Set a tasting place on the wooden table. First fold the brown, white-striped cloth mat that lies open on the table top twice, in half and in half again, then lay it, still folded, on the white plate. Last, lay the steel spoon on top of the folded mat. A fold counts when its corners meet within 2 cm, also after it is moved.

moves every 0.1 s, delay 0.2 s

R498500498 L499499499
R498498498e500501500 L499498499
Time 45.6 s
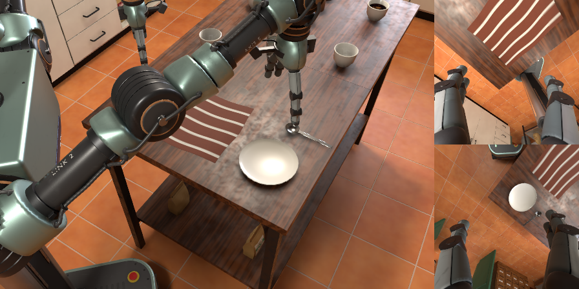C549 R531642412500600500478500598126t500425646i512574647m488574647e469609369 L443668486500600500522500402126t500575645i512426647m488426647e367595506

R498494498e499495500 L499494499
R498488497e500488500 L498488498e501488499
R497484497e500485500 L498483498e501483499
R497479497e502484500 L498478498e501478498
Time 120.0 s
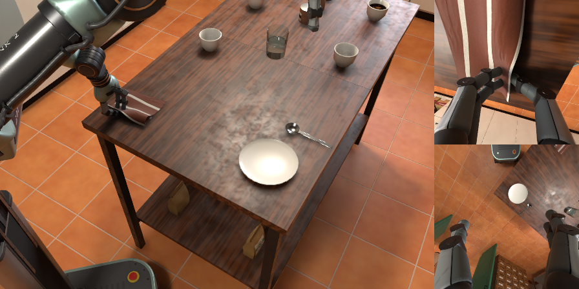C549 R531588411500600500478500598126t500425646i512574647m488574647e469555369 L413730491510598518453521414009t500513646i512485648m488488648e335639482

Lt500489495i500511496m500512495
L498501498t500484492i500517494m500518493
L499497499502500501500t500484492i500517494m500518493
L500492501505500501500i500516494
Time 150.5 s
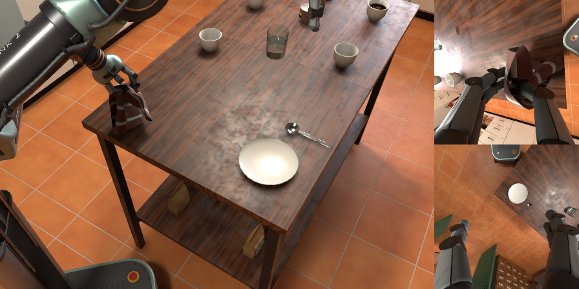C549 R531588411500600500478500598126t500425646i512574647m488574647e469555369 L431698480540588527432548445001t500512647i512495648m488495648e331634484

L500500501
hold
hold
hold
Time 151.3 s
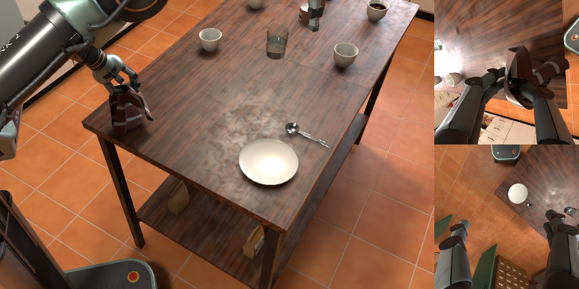C549 R531588411500600500478500598126t500425646i512574647m488574647e469555369 L431698480540588527432548445001t500512647i512495648m488495648e332634485

L499499499
hold
hold
hold
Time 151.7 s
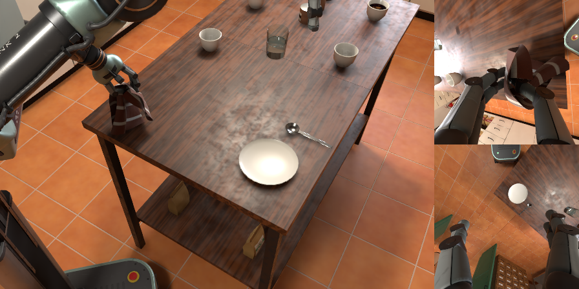C549 R531588412500600500478500598126t500425646i512574647m488574647e469555369 L431699480540588527432548445001t500512647i512495648m488495648e332634485

hold
hold
hold
hold
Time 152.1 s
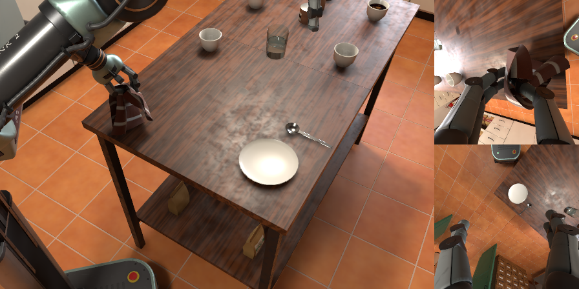C549 R531588411500600500478500598126t500425646i512574647m488574647e469555369 L431699480540588527432548445001t500512647i512495648m488495648e332634485

hold
L500497499503501502500
L502495500506502505500
L504494500508502508500
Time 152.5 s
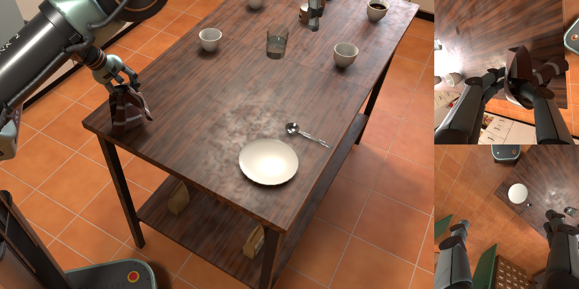C549 R531588412500600500478500598126t500425646i512574647m488574647e469555369 L431699480540588527432548445001t500512647i512495648m488495648e332634485

L504493500509503510500
L504492500510504511500
L505492501510504511500
L505493501510503512500
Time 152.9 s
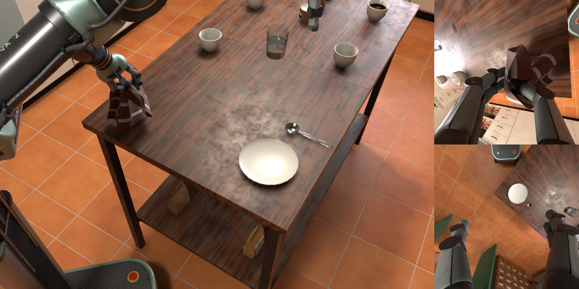C549 R531588411500600500478500598126t500425646i512574647m488574647e469555369 L433696481531588535424546453001t500512646i512495648m488495648e334647469

L504493501510503512500
L505491501509505512500
L506489503509506511500
L509485505508508510500
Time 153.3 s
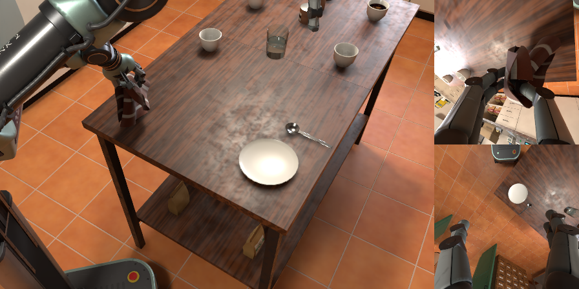C549 R531588411500600500478500598126t500425646i512574647m488574647e469555369 L435694482519587546415538463001t500512646i512495648m488495648e345659446

L512481507505510509500
L515476510502513506500
L516474512499514503500
L517474513497514502500
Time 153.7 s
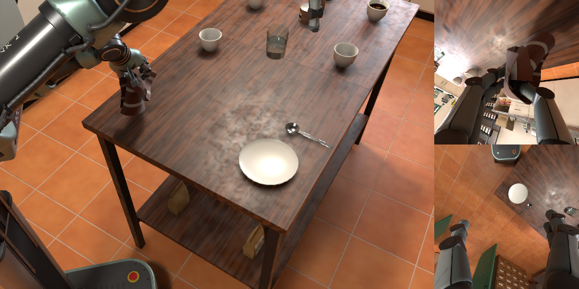C549 R531588411500600500478500598126t500425646i512574647m488574647e469555369 L439687484513585552407528478001t500512646i512495648m488495648e357664437

L518476513496514503500
L520478513495514504500
L522480513494514504500
L524483514494514503500
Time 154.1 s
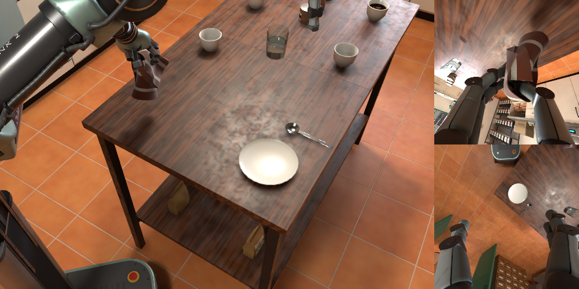C549 R531588412500600500478500598126t500425646i512574647m488574647e469555369 L447677490520587545403524496001t500512646i512495648m488495648e364663464

L525487515493514502500
L525490515492513500500
L524491514491512499500
L522493513490512498500
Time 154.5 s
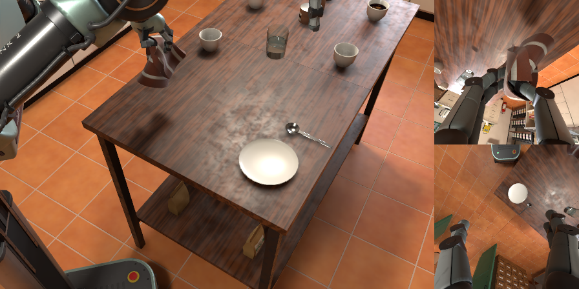C549 R531588412500600500478500598126t500425646i512574647m488574647e469555369 L458671497524592533403520514001t500512646i512495648m488495648e372651492

L522493512489511497500
L522494513489511497500
L522494512489511496500
L521494513490511496500
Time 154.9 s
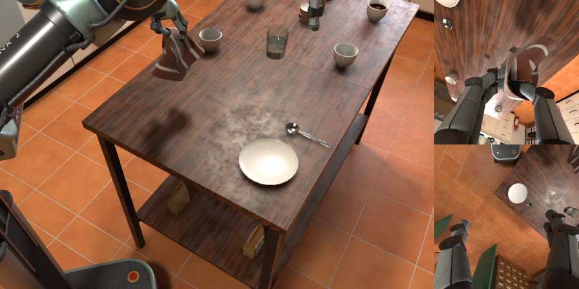C549 R531587412500600500478500598126t500425646i512574647m488574647e469555369 L468669502530594515407525526001t500512646i512495648m488495648e374635508

L521494513490511495500
L522493513491511495500
L522493514492511495500
L523494514492512495500
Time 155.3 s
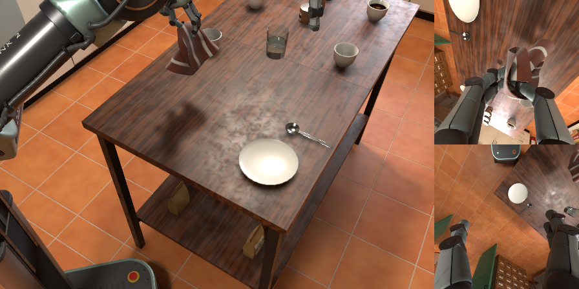C549 R531588412500600500478500598126t500425646i512574647m488574647e469555369 L477667508536593496413535535001t500512646i512495648m488495648e378629512

L523495513493512495500
L520495510494510495500
L513496507496507497500
L506497503498504498500
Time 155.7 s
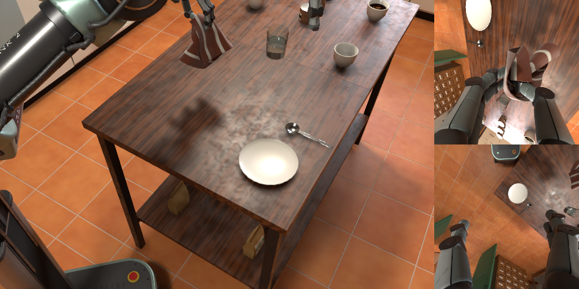C549 R531588412500600500478500598126t500425646i512574647m488574647e469555369 L488665514540589479423545544001t500512646i512495648m488495648e387633510

hold
hold
hold
hold
